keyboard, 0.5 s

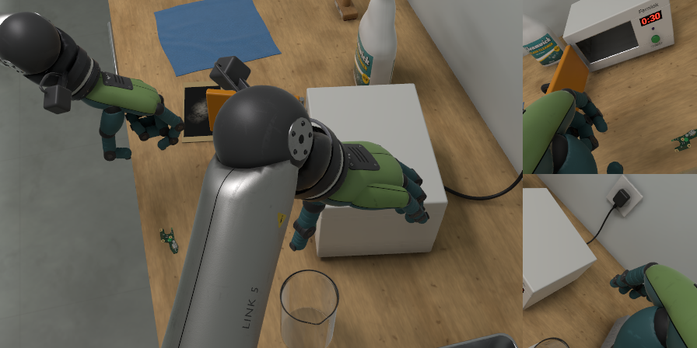R 81 545 382, 0 100 0, 89 0 46, 96, tips 15 -12 123, 21 106 124, 4 106 125, -13 107 122, -28 104 102. L -175 684 592, 5 98 -19, -94 -1 -33, 22, tips 16 -21 107, 17 -72 108, 6 -44 74, -10 -40 67, -21 -39 59. Camera 777, -1 78 63, 100 2 0

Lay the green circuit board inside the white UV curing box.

L> d12 f47 s54 k7 e5 l3 x4 thumb 0 -4 0 index 0 0 -1 middle 0 0 1
